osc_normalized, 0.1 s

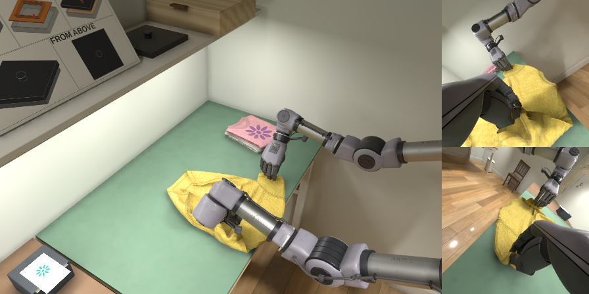R 634 -204 24, 0 2 -100, 0 100 2, 0, tips 15 46 121, 21 58 126, 5 56 125, -11 51 122, -29 52 110. L 635 104 54, 1 -15 -99, -4 99 -15, 0, tips 15 -45 121, 21 -57 125, 5 -56 125, -11 -52 122, -29 -52 109. Base. Camera 290 764 938, 41 -68 -61, -85 -52 1

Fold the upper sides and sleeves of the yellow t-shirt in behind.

[0.000, 0.000, 0.000, 0.000, 0.000, 0.000, 1.00, 0.000, 0.000, 0.000, 0.000, 0.000, 0.000, 0.000, 0.000, 0.000, 0.000, 0.000, 0.000, 0.000, 0.000, 0.000, 0.006, -0.037, 0.002, -0.017, -0.010, -0.004, 0.99, 0.000, 0.000, 0.000, 0.000, 0.000, 0.000, 0.000, 0.000, 0.000, 0.000, 0.000, 0.000, 0.000, 0.000, 0.000, 0.000, 0.000, 0.000]
